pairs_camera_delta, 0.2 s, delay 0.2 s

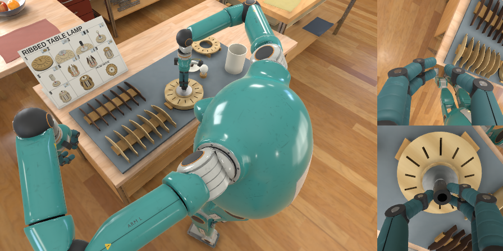R -21 -212 1188, -3 62 78, -5 78 -62, 18, tips 0 -17 145, 12 19 146, -12 18 146. L -357 76 746, -11 34 94, 41 -84 35, 12, tips 0 15 146, 12 -14 147, -12 -14 147. Base. Camera 953, 2 -59 -81

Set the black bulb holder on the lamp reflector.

R: position x=+1 y=+2 z=+0 rotation rx=-1.6 ry=+30.6 rz=+41.9 grip=-15 thumb thumb_x=+0 thumb_y=+12 thumb_z=-5 index index_x=+0 index_y=-10 index_z=-3 middle middle_x=+0 middle_y=-10 middle_z=-4 | L: position x=+0 y=+0 z=+0 grip=-1 thumb thumb_x=+0 thumb_y=+0 thumb_z=+0 index index_x=+0 index_y=+0 index_z=+0 middle middle_x=+0 middle_y=+0 middle_z=+0
